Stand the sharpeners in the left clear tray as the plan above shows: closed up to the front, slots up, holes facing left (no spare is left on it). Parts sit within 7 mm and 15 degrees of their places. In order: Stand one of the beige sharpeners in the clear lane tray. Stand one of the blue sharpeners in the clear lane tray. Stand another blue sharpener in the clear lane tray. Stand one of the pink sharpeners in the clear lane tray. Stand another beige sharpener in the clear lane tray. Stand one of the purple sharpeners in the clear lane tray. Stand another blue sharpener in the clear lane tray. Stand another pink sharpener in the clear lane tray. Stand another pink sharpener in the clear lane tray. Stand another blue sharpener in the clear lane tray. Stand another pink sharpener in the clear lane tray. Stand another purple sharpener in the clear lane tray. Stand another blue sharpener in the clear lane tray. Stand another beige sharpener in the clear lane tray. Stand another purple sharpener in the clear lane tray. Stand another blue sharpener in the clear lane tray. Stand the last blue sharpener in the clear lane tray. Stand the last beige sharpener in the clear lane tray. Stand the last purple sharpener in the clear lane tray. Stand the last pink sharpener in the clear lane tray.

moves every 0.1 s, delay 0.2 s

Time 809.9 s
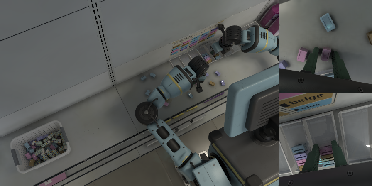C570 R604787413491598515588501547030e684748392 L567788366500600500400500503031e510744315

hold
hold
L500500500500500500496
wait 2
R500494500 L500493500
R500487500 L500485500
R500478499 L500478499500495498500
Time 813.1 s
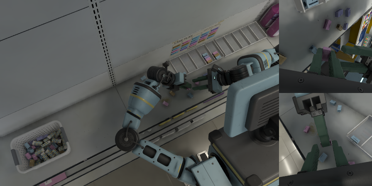C570 R567766356423564503504500600031e672755392 L564773357577564497564423497016e490749289

R493507501
R488511500
R486513500
R488511500
R492507500
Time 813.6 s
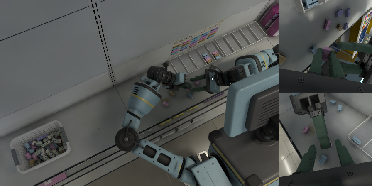C570 R564768356423564502503500600044e670756391 L564773357577564497564423497016e490749289

R496503501
R499501500
hold
hold
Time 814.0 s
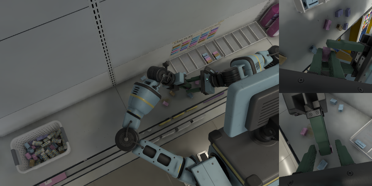C570 R560772356423564503503500600044e667758391 L564773357577564497564423497016e490749289

R500500500500500500481
hold
hold
hold
hold
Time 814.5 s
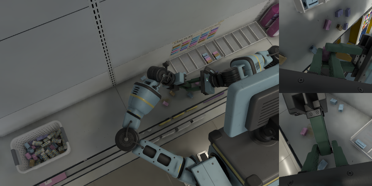C570 R560772356423564503503500600028e667758391 L564773357577564497564423497016e490749289

hold
R500500500500500500495 L500500500500500500515
hold
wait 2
L496497500
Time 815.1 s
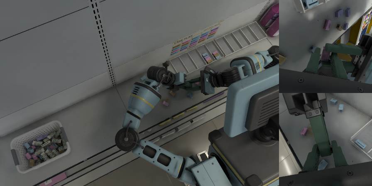C570 R560772356423564503503500600028e667758391 L564773357577564497564423497030e490749289

L490492500
L482485500
L474479499500501501500e497487492
R499501504498503497500 L470483496502502505500
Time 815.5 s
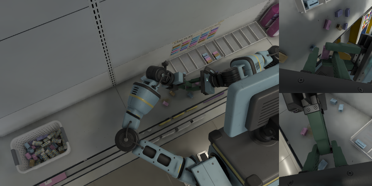C570 R560772356423564503503500600028e667758391 L562772357577564497564423497031e489748288

R499502510494508493500 L471495491504504512500
R498504516490514488500 L472506487506506517500
R497505523487519484500 L471511486507508520500
R496506526486523481500 L469514488507509522500
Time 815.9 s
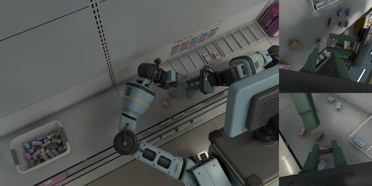C570 R560772358427568504509504600028e666757391 L551766355571570497570429493031e488743285

R496506527487526481500 L468514492506510522500
R497506527490527481500 L466514496505510522500
R497505528491528481500 L464514499505510522500
R497504527493528482500 L461513502504511522500
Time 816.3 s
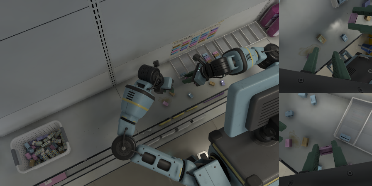C570 R558775369449586509543516589028e656750389 L537771350546589498586455476031e487739280

R497504526495528483500 L459512506503511522500e502492503
R498504523498524485500 L463510508502510520500e502493503
R499503516499517489500 L472507507501507515500e502494503
R499500509500510495500 L482505505500504509500e501499502
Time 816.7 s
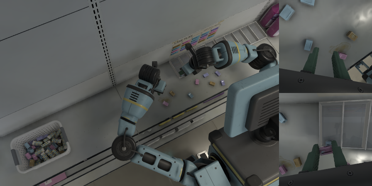C570 R557777381479597514578508562028e643743384 L521777351515599499590486459031e487737280

R500500503500504498500 L492502502500502504500e500500500
R500500501
hold
hold
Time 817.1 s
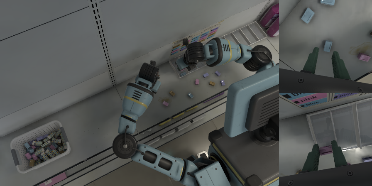C570 R557778385492599515588500547028e636741381 L512780354500600500588500452031e488736281

R499504500 L503504501
R499508500 L505508501500501500500
R500513500 L505513501
R500517499 L503516501
